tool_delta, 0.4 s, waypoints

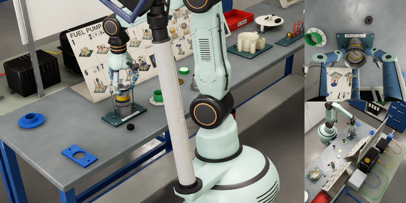R -153 786 1427, -1 100 0, -97 -1 -24, 53, tips 0 -35 146, 31 16 146, -29 17 146. Base. Camera 910, -3 51 86, 100 5 0

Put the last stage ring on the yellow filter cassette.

R498501517500500500485t500508498i491493497m508495498 B500500500
